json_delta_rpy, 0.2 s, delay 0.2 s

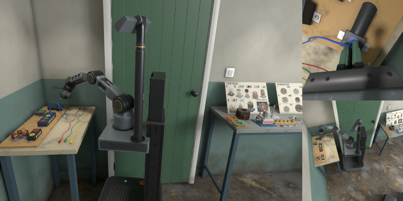R 639 -262 80, 36 36 -86, 71 -70 1, 5. Base. Camera -180 1186 631, 4 -95 -32, -100 -6 5

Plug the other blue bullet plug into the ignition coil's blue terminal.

{"arm": {"position": {"x": 0.8, "y": 0.0, "z": -1.9}, "grip": 0.00}}
